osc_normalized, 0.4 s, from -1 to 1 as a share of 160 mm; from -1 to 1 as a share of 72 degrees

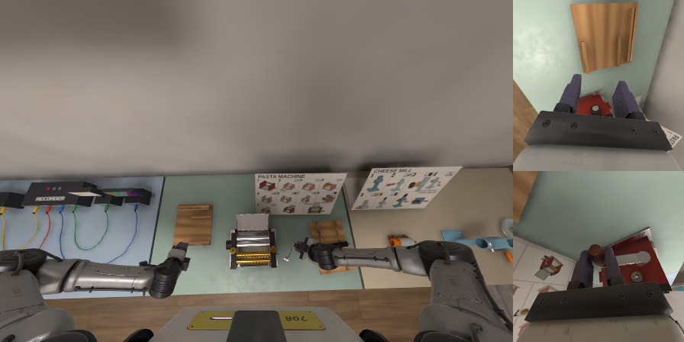R 172 -210 981, 14 34 -93, -91 41 2, 22. L 158 307 1105, 36 14 -92, 91 -24 32, 52. Base. Head 0 69. Camera 216 0 1876, 36 0 -93, 0 -100 0

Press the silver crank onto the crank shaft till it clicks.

[0.272, 0.222, 0.092, 0.067, -0.027, 0.315, 1.00, 0.000, 0.000, 0.000, 0.000, 0.000, 0.000, -0.11, 0.000, 0.000, 0.000, 0.000, 0.000]
